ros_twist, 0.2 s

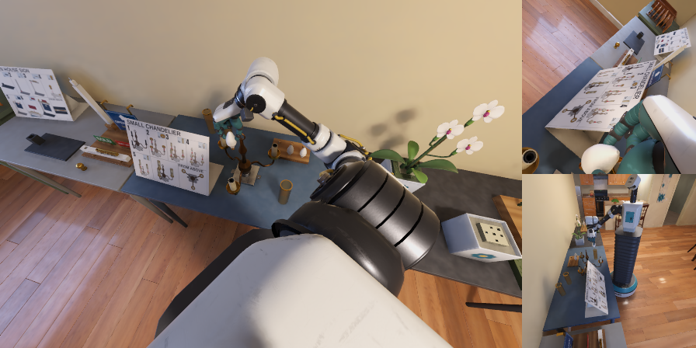R 415 -275 1115, 0 0 -100, 80 60 0, 16, tips 14 25 124, 15 66 125, 6 45 62, -10 43 56, -22 42 51. Base. Head -44 57. Camera 40 -54 1547, 39 -37 -84, -70 -72 0

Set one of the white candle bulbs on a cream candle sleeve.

twist: {linear: {x: -0.078, y: 0.144, z: -0.150}, angular: {x: 0.01, y: 0.00, z: 0.40}}
gripper: {position: 0.001}
thumb: {thumb_x: 0.000, thumb_y: 0.000, thumb_z: 0.000}
index: {index_x: 0.000, index_y: 0.000, index_z: 0.000}
middle: {middle_x: 0.000, middle_y: 0.000, middle_z: 0.000}
ring: {ring_x: 0.000, ring_y: 0.000, ring_z: 0.000}
little: {little_x: 0.000, little_y: 0.000, little_z: 0.000}
cmd_vel: {linear: {x: 0.000, y: 0.000}, angular: {z: 0.00}}
head: {pan: 0.00, tilt: 0.00}
